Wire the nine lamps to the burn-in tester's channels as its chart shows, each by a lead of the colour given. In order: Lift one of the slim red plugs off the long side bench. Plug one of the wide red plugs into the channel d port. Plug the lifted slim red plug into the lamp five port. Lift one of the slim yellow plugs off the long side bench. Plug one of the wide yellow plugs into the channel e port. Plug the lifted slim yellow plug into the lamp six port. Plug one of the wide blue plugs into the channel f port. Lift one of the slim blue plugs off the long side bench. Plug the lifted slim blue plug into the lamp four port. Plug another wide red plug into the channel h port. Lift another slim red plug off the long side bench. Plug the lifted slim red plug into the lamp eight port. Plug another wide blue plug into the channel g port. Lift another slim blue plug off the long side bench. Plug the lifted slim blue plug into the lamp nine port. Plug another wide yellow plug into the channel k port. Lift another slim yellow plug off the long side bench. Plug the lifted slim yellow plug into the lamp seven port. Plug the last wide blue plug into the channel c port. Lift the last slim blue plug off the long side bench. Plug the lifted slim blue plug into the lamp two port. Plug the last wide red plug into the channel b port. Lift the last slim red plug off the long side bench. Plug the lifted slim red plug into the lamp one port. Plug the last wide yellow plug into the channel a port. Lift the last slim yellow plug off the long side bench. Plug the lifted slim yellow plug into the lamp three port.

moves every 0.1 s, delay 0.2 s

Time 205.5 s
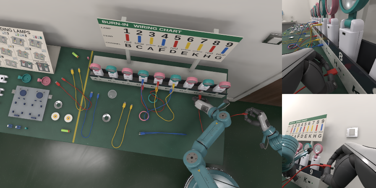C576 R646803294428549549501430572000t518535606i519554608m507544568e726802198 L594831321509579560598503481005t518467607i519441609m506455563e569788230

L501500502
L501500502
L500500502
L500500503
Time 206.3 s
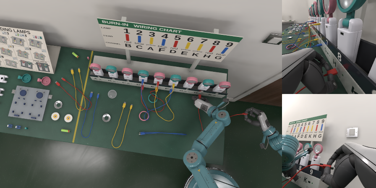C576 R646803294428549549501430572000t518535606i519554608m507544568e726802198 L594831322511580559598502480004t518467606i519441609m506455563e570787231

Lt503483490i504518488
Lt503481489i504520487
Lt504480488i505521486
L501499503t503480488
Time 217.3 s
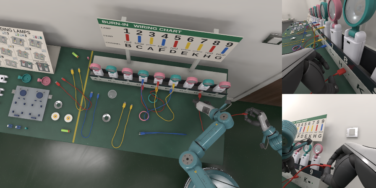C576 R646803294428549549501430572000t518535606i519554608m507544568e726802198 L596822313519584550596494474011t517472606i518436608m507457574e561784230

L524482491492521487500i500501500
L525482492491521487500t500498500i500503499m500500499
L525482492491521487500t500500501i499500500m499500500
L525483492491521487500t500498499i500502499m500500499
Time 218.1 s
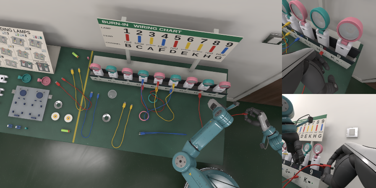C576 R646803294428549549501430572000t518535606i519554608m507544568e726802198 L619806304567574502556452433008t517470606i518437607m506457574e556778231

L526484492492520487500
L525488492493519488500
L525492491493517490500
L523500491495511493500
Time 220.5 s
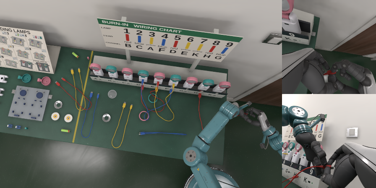C576 R646803294428549549501430572000t518535606i519554608m507544568e726802198 L647804290576549458508428431009t517470606i518436608m506457574e570781235

Li500505500
Li500505500
Lt500503500i501505500
Li500503500
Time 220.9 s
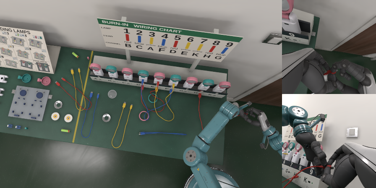C576 R646803294428550549501430572000t518535606i519554608m507544568e726802198 L647804290576549458507428431002t517466606i518441608m506457574e570781235

Lt501498499i501504498m500500499
Lt501493497i501506496m500500497
Lt501490496i502508495m500500497
Li502508495m500500497
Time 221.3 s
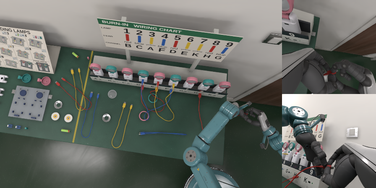C576 R646803294428549549501430572000t518535606i519554608m507544568e726802198 L647804290576549458507428431001t518467606i519444608m506457573e570781235

Lm500500497
Lm500500497
Lt501492496i501509495m500500497
Lm500500497
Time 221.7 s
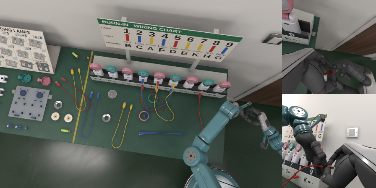C576 R646803294428549549501430572000t518535606i519554608m507544568e726802198 L647804290576549458507428431001t518465606i520443608m506456570e570781235

Rt500501500
Ri500499500 Lm500500497
Rt500499500i500501500
Rt500498500i500502500
Rt500497500i500502499 Lm500499498
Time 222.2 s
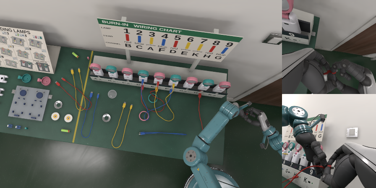C576 R646803294428549549501430572000t518535606i519554608m507544568e726802198 L647804290576549458508428431000t518465606i520443608m506456565e570781235

Rt500497500i499503500
Rt500494500i499508500m500500501
Rt500494501i499510500m500499503
Rt499497500m500498504
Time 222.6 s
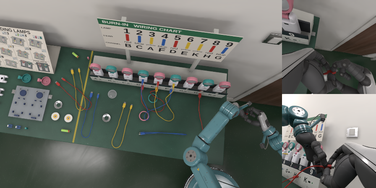C576 R646803294428550549501430572004t518532606i518557608m507544568e726802198 L647804290576549458507428431001t518465606i520443608m506455563e570781235

Rm499500505
Rt500501500
hold
Rm500500501
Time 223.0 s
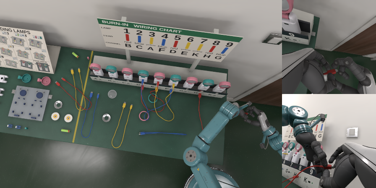C576 R646803294428549549501430572012t517528606i518566608m506544573e726802198 L647804290576549458507428431001t518465606i520443608m506455563e570781235

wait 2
R502498498 L496500501501497501500t501490495i501511494
R505496496 L491499502502494503500t502484491i502517489m500500501
R511493494498500500500 L483498504505489507500t502481489i503519487
R514491492496500499500 L476499507507484510500t502480488m500499500
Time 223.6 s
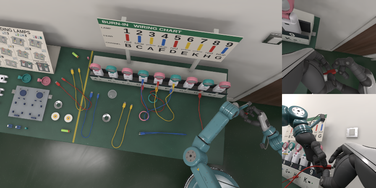C576 R647803293428549549501430572012t518528607i518566608m506544574e728802197 L646804291577550460510429430001t518465606i520444608m506455563e568781235

R511493495491500498500 L471499508508481511500t503480488i504520486m500500499
R504497499485500497500e525471522 L469498508509480511500
R498503505479501496500e518462532 L468498509509480512500
R494507509476501495500 L469499509509480513500
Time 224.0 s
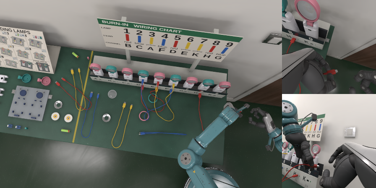C576 R651800291429555544500438578012t518528607i518566608m506544574e738794201 L635804294575564485537440429001t517465606i518444608m506455563e560781231

R492509512474501495500 L470498509509479513500
R491509512474501495500 L470499509509479512500
R492509511475501495500 L470499509509479512500
R492508509478501495500 L470499509509480513500
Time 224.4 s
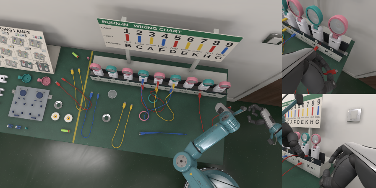C576 R649804294434571522499469595012t518528607i518566608m506544574e738777216 L621804300562577516567459438001t517465606i518444609m506455563e556780230

R494505507483500496500 L471499509510480513500
R496503504489500498500 L472500510510479512500e504499504
R498501502 L472500510509479512500
L472500510509480513500
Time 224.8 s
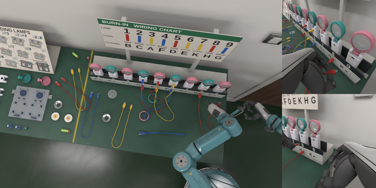C576 R646807297438579501499498600012t518528607i518566608m506544574e731767224 L607804305539581543588481458001t517465606i518444609m506455563e556780230

L475502512508482512500
L480504514507484509500
L488505516504490506500
L495507517502495503500
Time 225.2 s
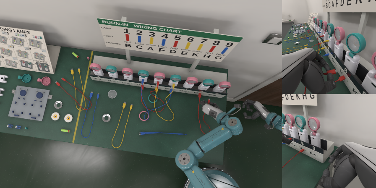C576 R646807297438579499499500600012t518528607i518566608m506544574e731767224 L595804310510579561599500483001t517465606i518444609m506455563e561780232

L499506513501498502500
L501504509
hold
hold
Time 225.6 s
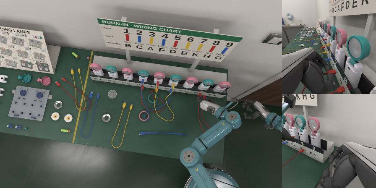C576 R646807297438579500499500600012t518528607i518566608m506544574e731767224 L593806317502577564599505491001t517465606i518444609m506455563e565780235

hold
L500500503500499499500
L501500507
L502500511498498498500
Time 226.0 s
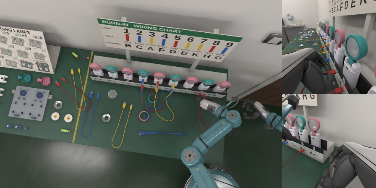C576 R646807297438579500499500600012t518528607i518566608m506544574e731767224 L593807317502577564599506491001t517465606i518444609m506455563e566780235

L503499514497497498500
L503499512
L502500508499499499500
L500499504500499499500
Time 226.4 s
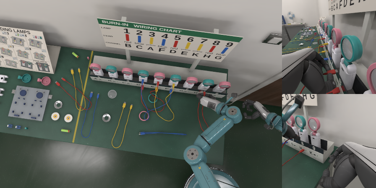C576 R646807297438579500499500600012t518528607i518566608m506544574e731767224 L594806322502579562600503494001t517465606i518444609m506455563e571779238

hold
L500500500
hold
hold
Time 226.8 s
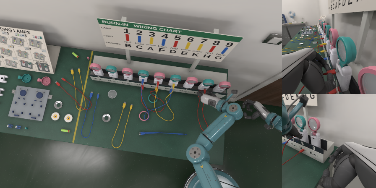C576 R646807297438579500499500600012t518528607i518566608m506544574e731767224 L594806324502579562600502495001t517465606i518444609m506455563e572778238

L500500500499499501500
Le503495504
L500500501499499501500
L500500502
hold
L500500502
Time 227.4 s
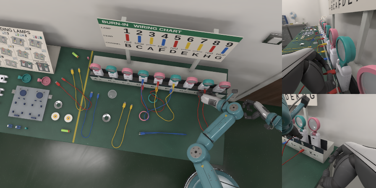C576 R646807297438579500499500600012t518528607i518566608m506544574e731767224 L594807324500580560600503496001t517465606i518444609m506455563e573777239

L500500503
hold
L501500503
L501500504
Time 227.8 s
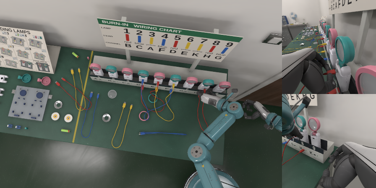C576 R646807297438579500499500600012t518528607i518566608m506544574e731767224 L594807325500580560600503497001t517465606i518444609m506455563e574777239

hold
hold
L501499504498500498500
L501499505497500496500
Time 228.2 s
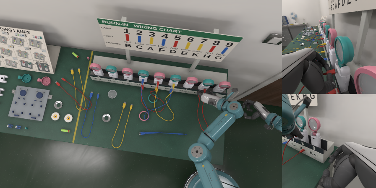C576 R646807297438579500499500600012t518528607i518566608m506544574e731767224 L594807325499580560600503497000t516465606i518444609m506455563e574777240

L501499506498500496500
hold
L501499505
L501500505
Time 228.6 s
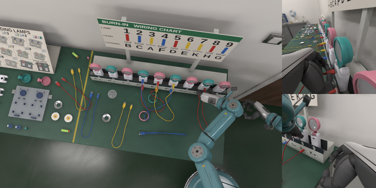C576 R646807297438579500499500600012t518528607i518566608m506544574e731767224 L594806325503582558600499497000t515465606i518444609m506455563e574776240

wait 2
R500501501
hold
L501500505500500499500
L501500505500499497500
L502500506500498497500
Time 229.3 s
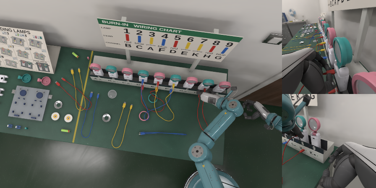C576 R646807297438579500499500600012t518528607i518566608m506544574e731767224 L594806326503582558600499497000t515465605i518444609m506455563e575776240

L502500507500499498500
Lt506481490i505520485
L501499506
hold
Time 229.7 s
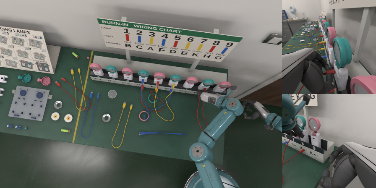C576 R646807297438579500499500600012t518528607i518566608m506544574e731767224 L594807326505582558600496498000t515465605i518444609m506455563e575776240

hold
hold
L501499503
L500500502t504485493i503516489
L501500501t501495498i501506497
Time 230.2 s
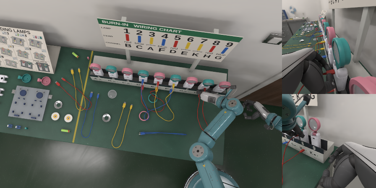C576 R646807297438579500499500600012t518528607i518566608m506544574e731767224 L594807326505582558600496498000t515465605i518444609m506455563e576776241

Lt500501500i500499500
L501500502t500501500
Lt500502500i500498500
Lt500503500i499498500
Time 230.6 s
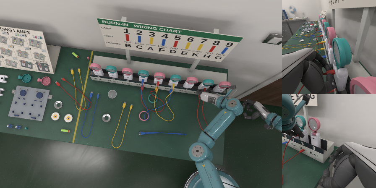C576 R646807297438579500499500600012t518528607i518566608m506544574e731767224 L594806326505581558600495498002t515466606i518443609m506455563e575776240

Lt500506500i499493499m500500502
Lt501507501i499491499m500501506
Lt502503500i499494499m500502507
Li500498500m500501507
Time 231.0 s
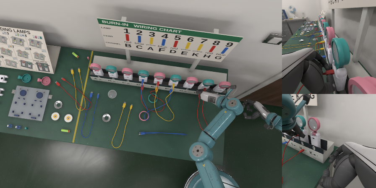C576 R646808297438579500499500600012t518528607i518566608m506544574e731767224 L595807327505581558600495498009t515470606i518437608m506455564e575776241

Li500501500m500500505
Lt501499500m500499504
hold
hold
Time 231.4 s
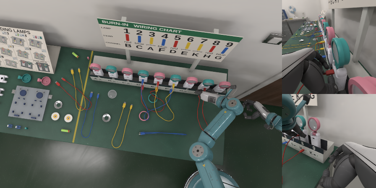C576 R646808297438579500499500600012t518528607i518566608m506544574e731767224 L595807327505581558600495498012t517472606i517434608m506457572e575776240

R501501494500498500500 L500498499m500500501
R503503486500496500500 L499495496m500500501
R506506475499493500500e519500493 L499489491
R508508465499489500500 L500483485500501500500e486497498
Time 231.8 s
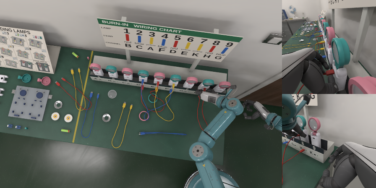C576 R646808296438579499498500600012t518528607i518566608m506544574e732767224 L595806327505581558600495498011t517472606i517434608m506456574e575776240

R509509457500487500500 L504479474500505500500e479499494
R510511454500486500500 L508480464501510501500e473503488
R509510455500486500500 L512487456502514501500e470507482
R508509459500487500500 L515498451502518501500
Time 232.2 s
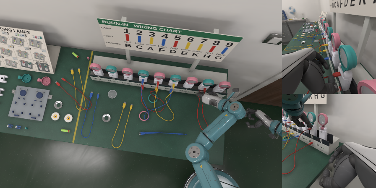C576 R650811279440579489481500598012t518528607i518566608m506544574e745768218 L596798318508581558600495493011t517471606i517434608m506456574e566776237

R506507469499491500500 L516515452501519502500
R504504481499494500500 L516529456501517502500
R502502491 L514537462501515501500
L512537467501513500500e482510476
